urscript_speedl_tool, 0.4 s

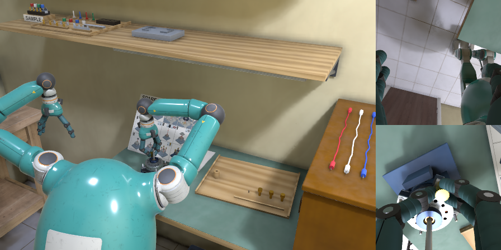R -168 837 1334, 5 100 4, 78 -6 63, 4, tips 0 -10 145, 12 9 145, -12 14 147. L -565 720 1312, 0 100 0, 98 0 -22, 126, tips 0 75 145, 12 -74 147, -12 -74 147. Camera 1815, 0 46 89, 100 0 0

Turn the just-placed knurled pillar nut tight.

speedl(in_tool([0.005, 0.003, 0.001, 0.01, -0.08, 1.55]), a=5) # right
rq_move(255) # right
set_thumb([0.000, 0.015, -0.012]) # right
set_index([0.000, -0.010, -0.007]) # right
set_middle([0.000, -0.013, -0.008]) # right
speedl(in_tool([0.000, 0.000, 0.000, 0.00, 0.00, 0.00]), a=5) # left
rq_move(0) # left
set_thumb([0.000, 0.000, 0.000]) # left
set_index([0.000, 0.000, 0.000]) # left
set_middle([0.000, 0.000, 0.000]) # left
